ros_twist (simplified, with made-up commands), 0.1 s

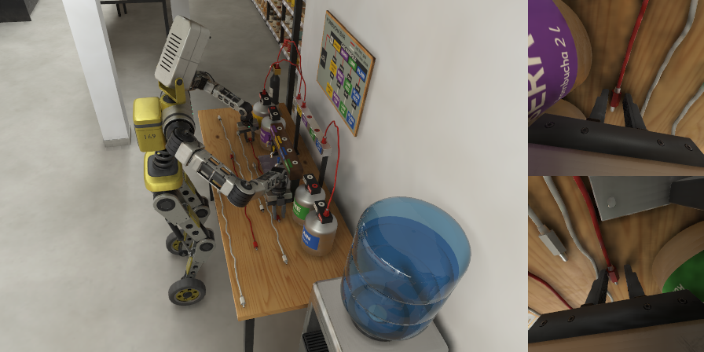R 442 -294 17, 0 -29 -96, 100 1 0, 29. L 426 296 16, 14 4 -99, -99 -1 -14, 26. Base. Camera 65 -1419 1321, 19 72 -67, 97 -22 4

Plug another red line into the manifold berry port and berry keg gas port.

right_twist: {linear: {x: 0.000, y: -0.003, z: -0.006}, angular: {x: 0.00, y: 0.00, z: 0.00}}
right_gripper: {position: 0.029}
left_twist: {linear: {x: 0.000, y: -0.004, z: -0.004}, angular: {x: 0.00, y: 0.00, z: 0.00}}
left_gripper: {position: 0.026}
cmd_vel: {linear: {x: 0.000, y: 0.000}, angular: {z: 0.00}}
